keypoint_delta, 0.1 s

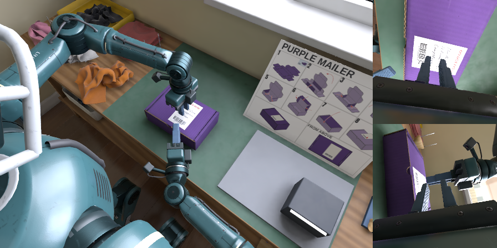R -56 634 363, -3 1 100, -1 -100 1, 25. L -34 651 457, 1 100 1, 60 -1 80, 18. Base. Camera 1480, -3 85 52, 100 4 0

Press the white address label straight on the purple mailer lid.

R500471491501525500500475500 L489510483497500500497500500 B500500500
